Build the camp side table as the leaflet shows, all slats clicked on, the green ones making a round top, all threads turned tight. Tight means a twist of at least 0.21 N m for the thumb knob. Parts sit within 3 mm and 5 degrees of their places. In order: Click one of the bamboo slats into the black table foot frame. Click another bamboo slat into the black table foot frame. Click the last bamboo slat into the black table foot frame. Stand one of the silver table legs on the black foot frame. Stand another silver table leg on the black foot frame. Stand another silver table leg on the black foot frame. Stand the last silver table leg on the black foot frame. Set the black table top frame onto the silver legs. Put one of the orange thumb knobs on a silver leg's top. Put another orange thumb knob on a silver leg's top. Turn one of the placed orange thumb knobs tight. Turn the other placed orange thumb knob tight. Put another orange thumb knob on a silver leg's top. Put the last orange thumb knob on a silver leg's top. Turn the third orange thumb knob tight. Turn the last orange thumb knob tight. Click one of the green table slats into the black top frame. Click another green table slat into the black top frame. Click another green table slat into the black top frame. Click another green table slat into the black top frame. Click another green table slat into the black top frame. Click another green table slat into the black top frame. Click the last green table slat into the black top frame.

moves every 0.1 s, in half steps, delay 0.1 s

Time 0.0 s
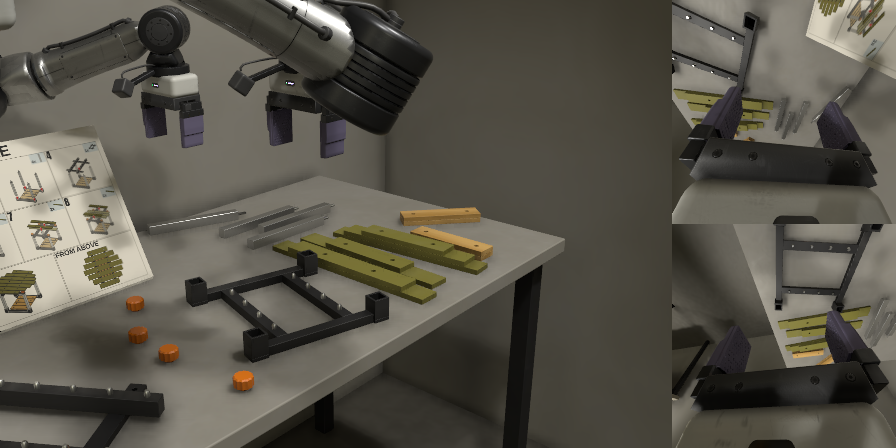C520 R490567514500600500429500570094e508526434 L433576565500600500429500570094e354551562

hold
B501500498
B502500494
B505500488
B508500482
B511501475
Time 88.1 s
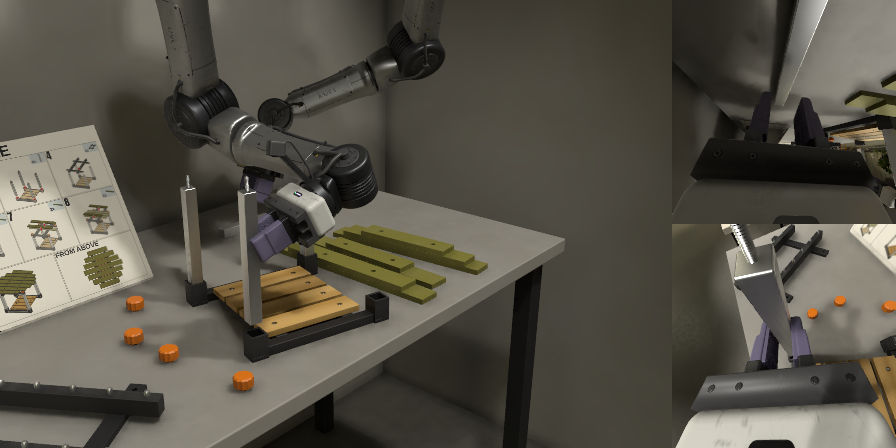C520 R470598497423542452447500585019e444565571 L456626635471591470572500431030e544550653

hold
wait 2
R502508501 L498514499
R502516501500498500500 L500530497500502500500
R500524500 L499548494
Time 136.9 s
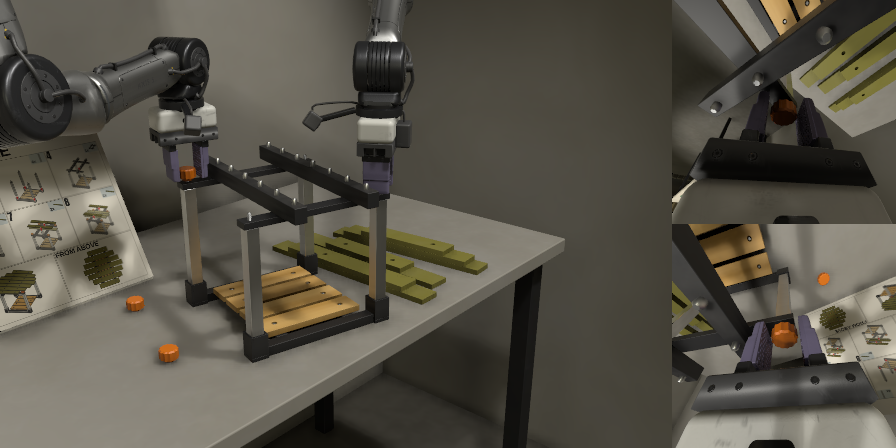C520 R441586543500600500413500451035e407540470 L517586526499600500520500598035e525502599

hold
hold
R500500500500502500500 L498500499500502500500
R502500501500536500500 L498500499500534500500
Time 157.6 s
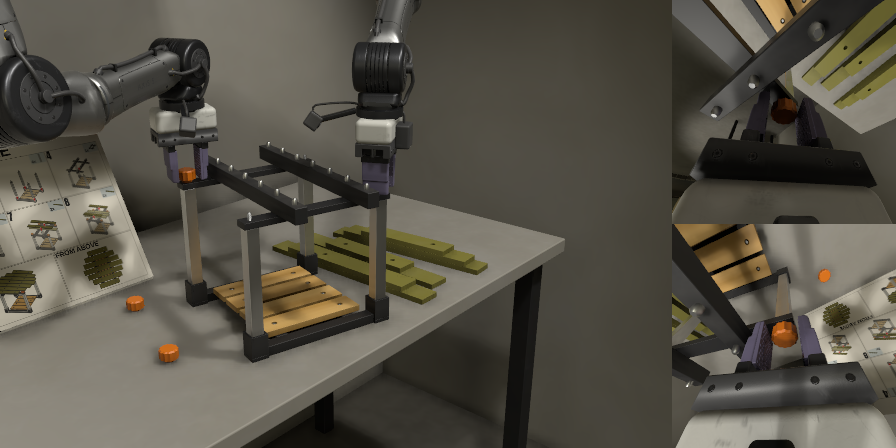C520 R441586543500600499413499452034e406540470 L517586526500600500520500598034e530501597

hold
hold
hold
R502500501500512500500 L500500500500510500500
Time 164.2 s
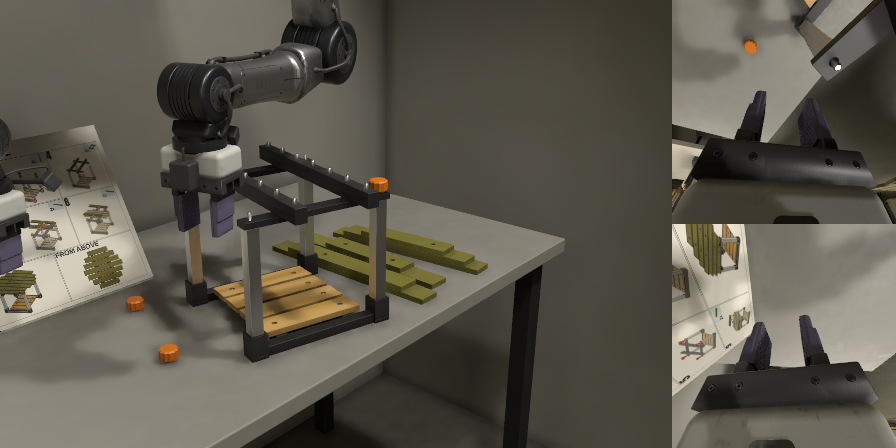C520 R378606503499600500589501454037e316509492 L457587487500600500590500456042e492538560

L441584524500426500500
L449596525500434500500
L460602524500444500500
L473604517498460499500
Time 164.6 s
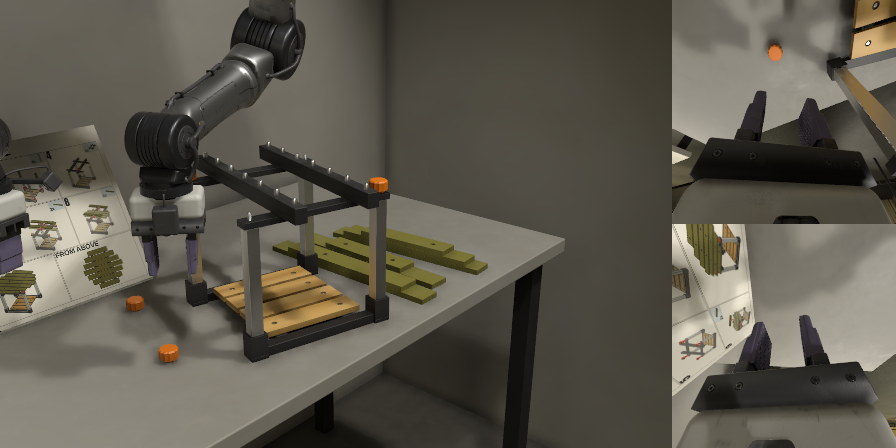C520 R378606503499600500589501454037e316509492 L442606492500600500599500515042e472535564

L484594510498478499500
L493568505
L499540502499498502500
L500516500
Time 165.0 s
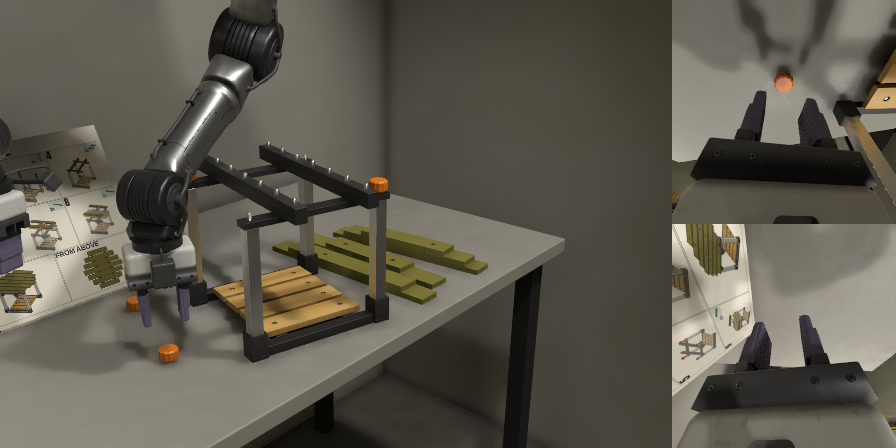C520 R378606503499600500589501454037e316509493 L438625495501600500594499534042e466536559

L500506500
hold
hold
hold
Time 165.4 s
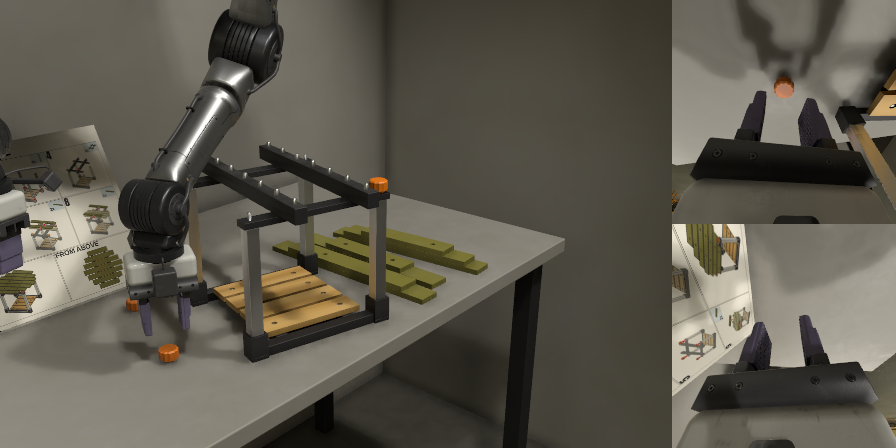C520 R378607503499600500589501454037e316509492 L438628495500600500594500534042e466536558

L500514500
L501530498
L500546497
L500554497
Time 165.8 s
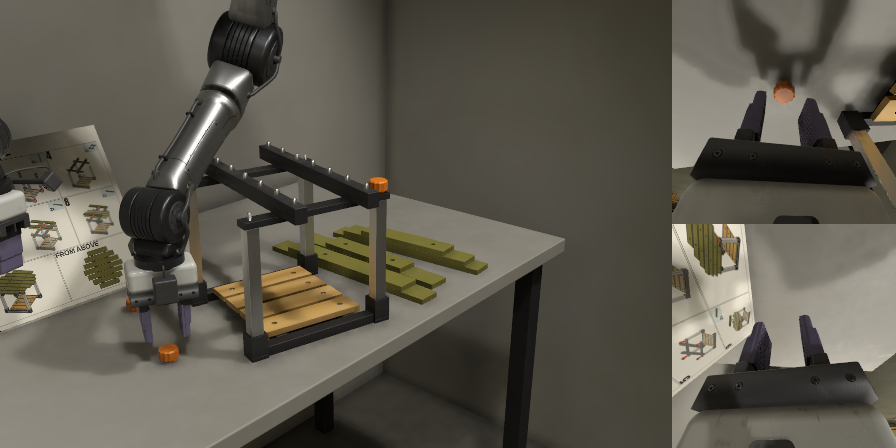C520 R378607503499600500589501454037e316509492 L438632495500600499594500534042e466537556

L500546500
L501528498
L502512501
hold
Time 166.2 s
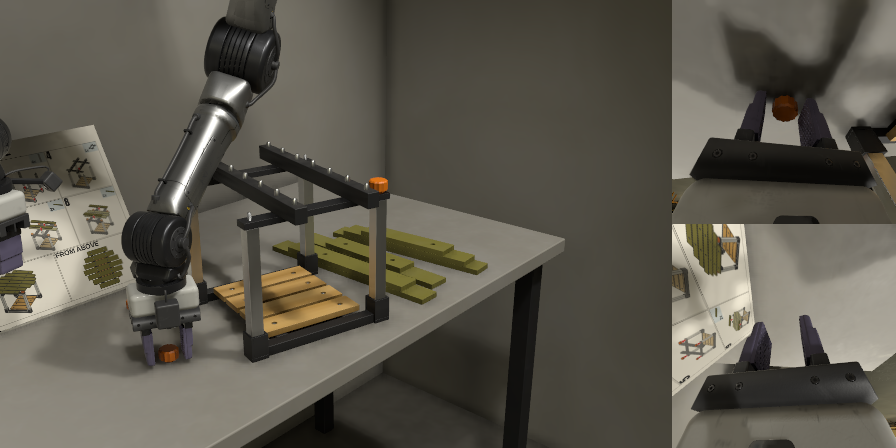C520 R378606503499600500589501454037e316509492 L438640495500600500594500534042e465538549

hold
L500500500502500501476
hold
hold
hold
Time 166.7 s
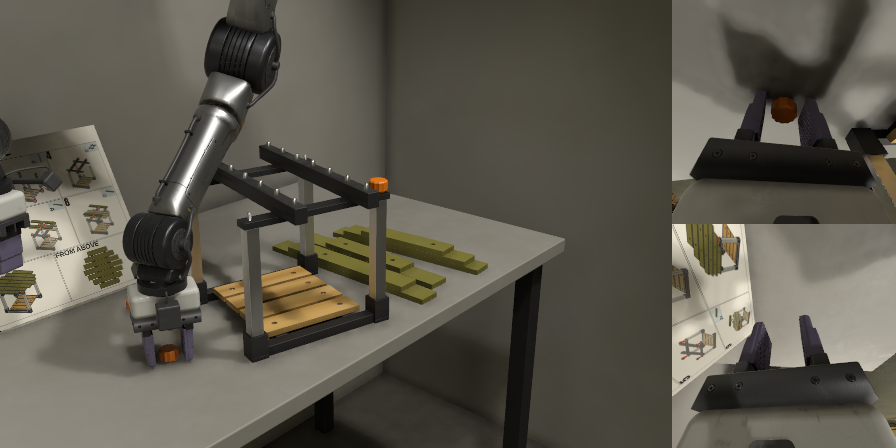C520 R378607503499600500589501454037e316509492 L438640495499600500594501534042e466538549

hold
hold
hold
hold
R500486500500492500505 L498484499
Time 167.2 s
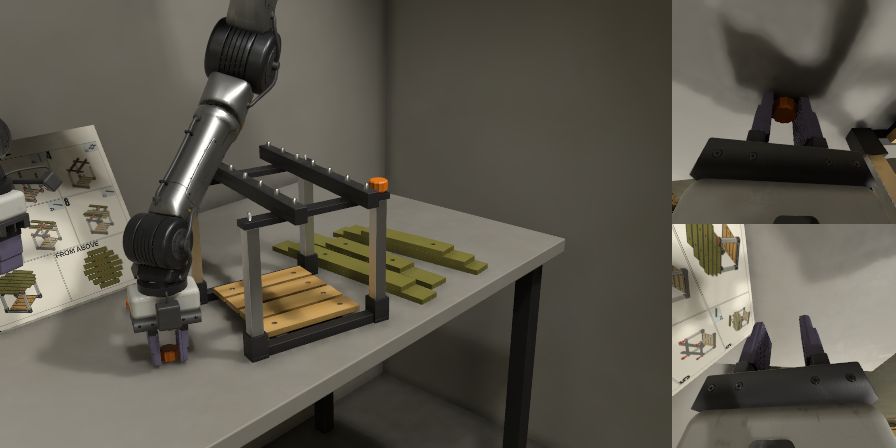C520 R378607503499600500589501454037e316509492 L438640495499600500594501534027e466538549

R500470503500482500500 L499464502
R501444511500460500500 L497432503e506488549
R504424521500440500500 L498406509e505484563
R508422528498422499500 L495386516e499476574
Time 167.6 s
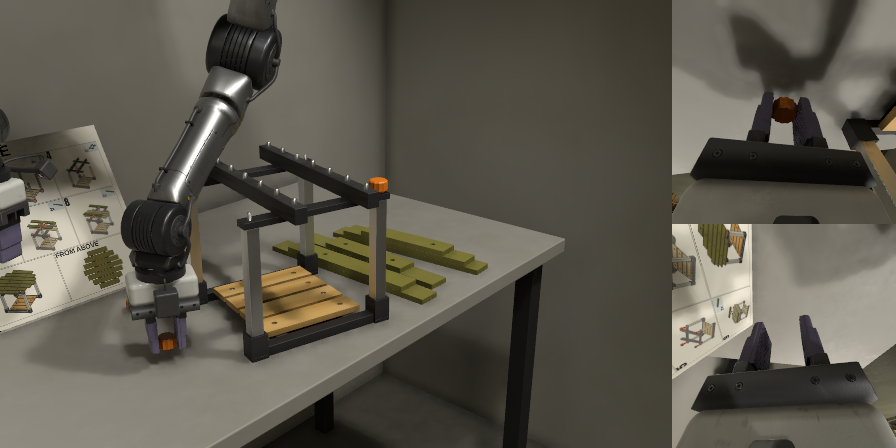C520 R378601504499600500594501466041e314507490 L438633495499600500594501534027e466537554

R511434534500414500500 L490382528e494470577
R516450541500410500500 L487384541500498497500e491464578
R519462544500410500500 L487388551500494497500
R523476545500410500500 L485396565501488498500
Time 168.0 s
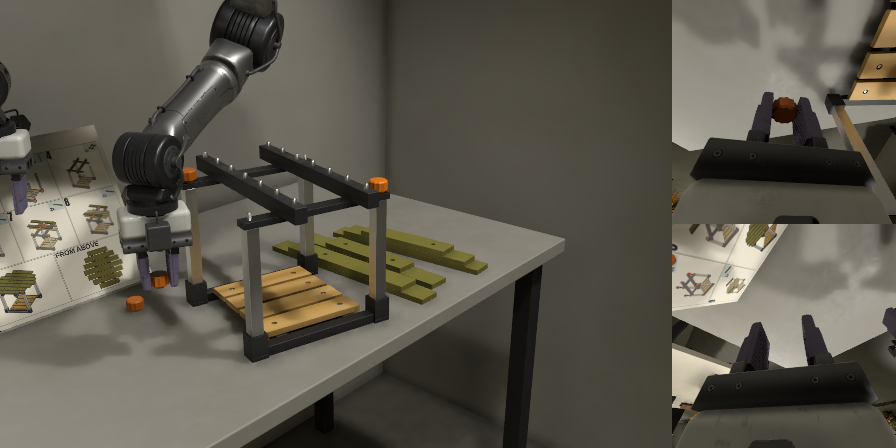C520 R380586511500600499597500524042e312505484 L436609500499600500594501534027e465531570

R526484544500410500500 L485402575500482500500
R529494544500408500500e536542493 L490412588500476500500
R531502544500410500500e542546493 L493420597501470498500
R536510542500410500500e548550495 L502432605501466498500e515418592
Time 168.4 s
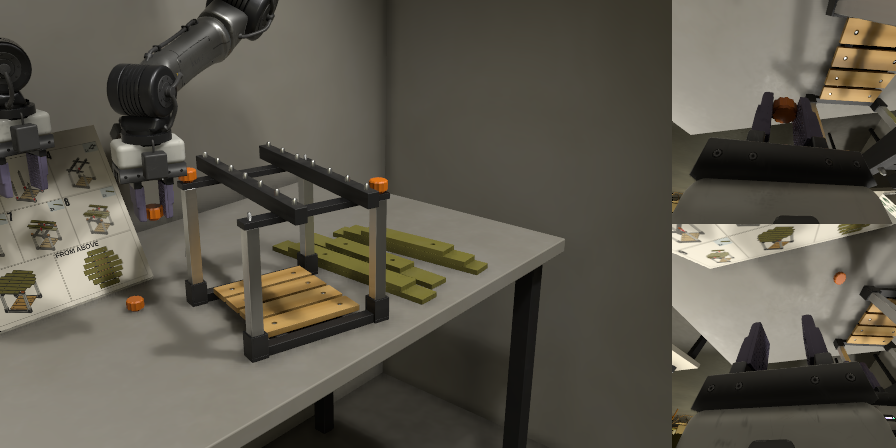C520 R385583520500600499563500577042e317512483 L433589514499600500589501545027e462519588

R538514539500410500500e554550497 L508440610498464499500e562432582
R542522537500410500500e561552495 L524450613498460499500e609450568
R547530534500410500500e569554492 L537458613500458500500e635458553
R550540533499410502500e577554491 L552470610500454500500e650462537
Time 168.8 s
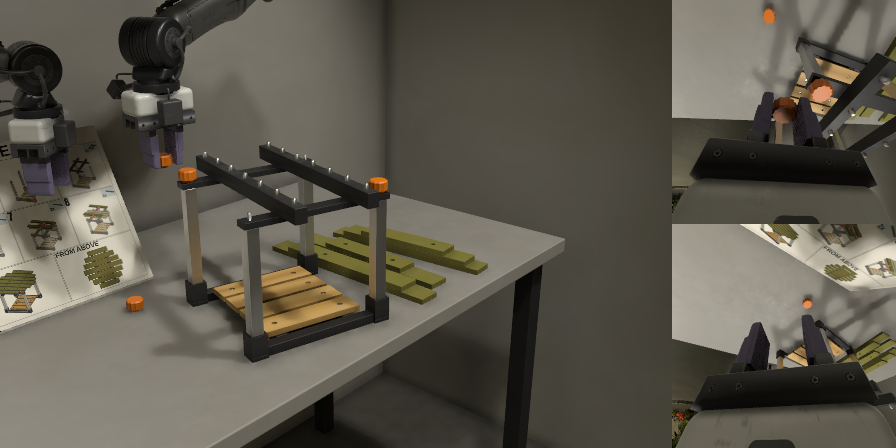C520 R393586528501600499505501600042e327522482 L435576536500600499575500566027e473505605

R553548530499410502500e586554490 L565478604500452500500e658462518
R558560527502414501500 L581486594500452500500e665464500
R560574521502422501500 L592490583500452500500e666462483
R560592515502444501500 L604498569502450501500e656458470
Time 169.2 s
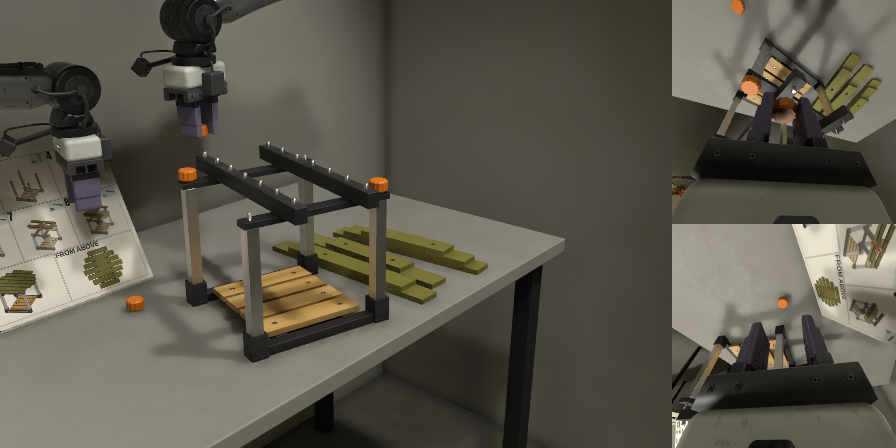C520 R403595534501600499444501583042e345533480 L447571558500600499550501587027e504497610

R557606513502468501500 L610502558502450501500e634442472
R543610507502488501500 L617508544500452500500e611432474
R527604504 L616514532500452500500e594432473
R513578500 L604526521500456500500e572450471
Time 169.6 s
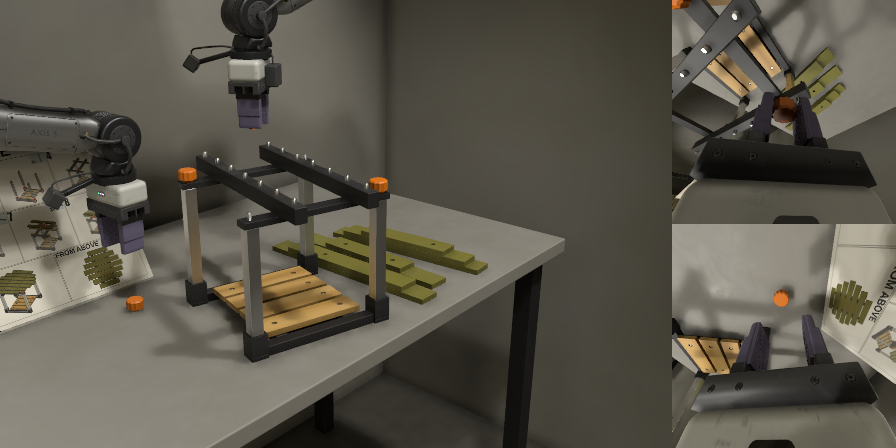C520 R415616537500600499423501564042e363539482 L469571570500600500517500598027e533486605

R504548501 L583534509500462500500
R497520500 L549532504500476500500
R497506500 L520524501
L502514501
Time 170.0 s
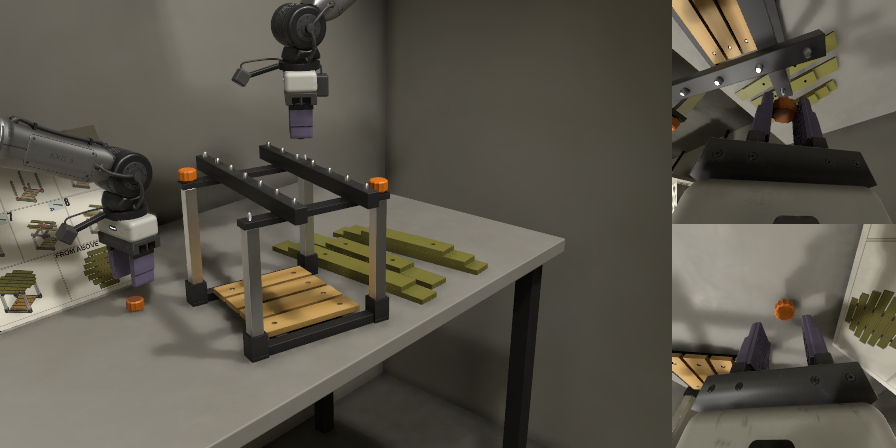C520 R417627537500600500424500565042e369540485 L486576573500600500492500600027e544478600

L500508500
L500504500
L500504500
hold
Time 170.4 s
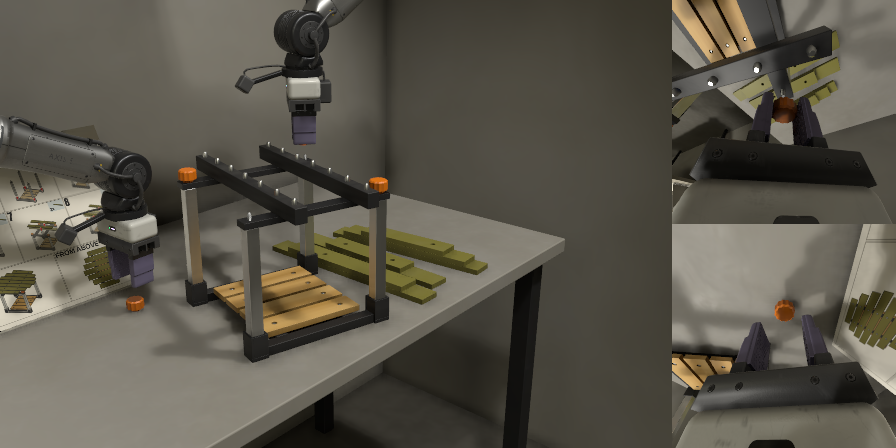C520 R417628537500600500424500565042e369540485 L487579573500600500491500600027e543479600

hold
L500500500
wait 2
R500516500 L500504500
R497532500 L503510500
